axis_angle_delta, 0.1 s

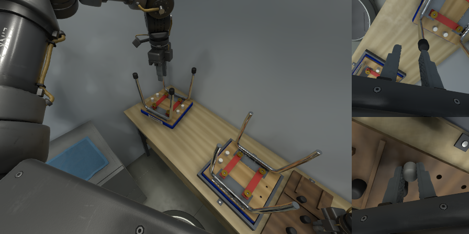R 329 -508 41, 0 0 -100, -98 -17 0, 20. L 601 249 410, 0 -1 -100, 100 -2 0, 29. Base. Camera 124 25 753, 61 21 -76, 32 -95 0

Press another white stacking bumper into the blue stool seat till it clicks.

right position: 0.1 0.5 2.5; rotation: -0.01 0.26 0.97 0.3; gripper: 0.0
left position: 0.0 0.0 0.0
base: 0.0 0.0 0.0
